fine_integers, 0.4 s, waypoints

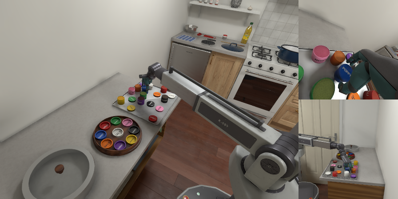R 614 -595 912, 0 0 -100, 42 -91 0, 65, tips 15 7 122, 24 87 123, 6 87 123, -9 30 74, -18 32 65. Camera 508 419 1565, 5 -80 -60, -99 -13 9
61439,-59510,91220,-30651,-6736,21,6482,1533,729,12240,2418,8721,12295,596,8700,12281,-859,2987,7437,-1814,3170,6505

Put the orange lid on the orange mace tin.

59123,-59268,93458,-30652,-6736,20,6464,1543,764,12242,2335,8665,12299,593,8717,12282,-859,3087,7737,-1814,3270,7005
